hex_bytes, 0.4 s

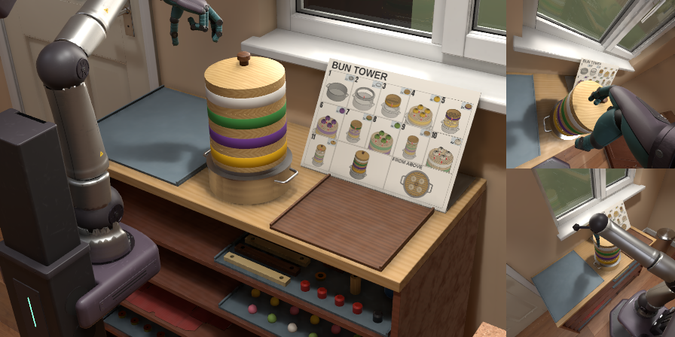R -170 645 1684, 2 100 0, 98 -2 18, 80, tips 15 -1 124, 24 94 125, 6 94 125, -10 40 64, -21 39 59. Base. Camera 1045, -2 52 86, 100 5 0

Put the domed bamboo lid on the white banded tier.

82E73680580781480029F800800800800800800800800800800800811800800800800800800
